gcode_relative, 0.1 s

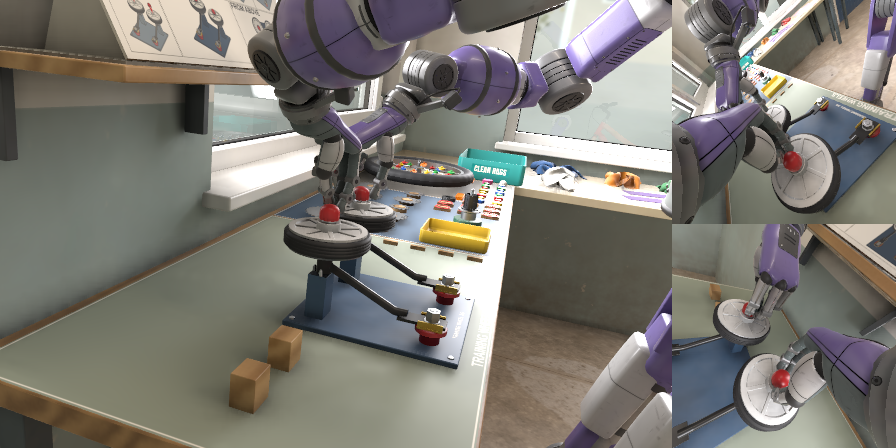R 456 -76 165, 0 0 -100, 77 64 0, 28, tips 15 25 124, 24 68 126, 6 69 125, -10 40 66. L 457 66 173, 1 -2 -100, 25 97 -2, 0, tips 6 -51 118, 24 -56 125, 6 -58 127, -10 -41 62. Base. Camera 231 756 349, 29 -92 -27, -94 -33 10

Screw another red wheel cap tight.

T1 G91 G1 X0.0 Y0.0 Z0.0 A0.0 B0.0 C0.0 S19.4
T1 M100 (thumb) 0.1 1.2 0.0
T1 M100 (index) 0.0 -1.4 0.0
T1 M100 (middle) 0.0 -1.2 0.0
